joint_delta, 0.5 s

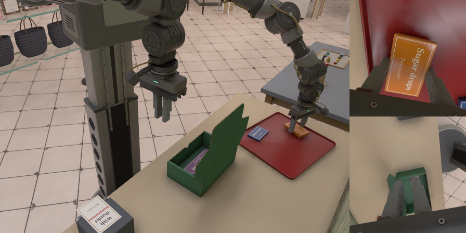R joints 106 14 -108 121 -70 6 90, 422 -100 360, 0 0 -100, -97 -26 0, 16. L joints 61 49 -125 45 -33 19 -84, 448 614 26, 0 0 -100, -14 -99 0, 57. Torso joints 944. Base. Camera 926 -455 792, -64 51 -58, 60 80 4

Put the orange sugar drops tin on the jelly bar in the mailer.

R500500500498500500498500 L598573500636431444491490 B500500500
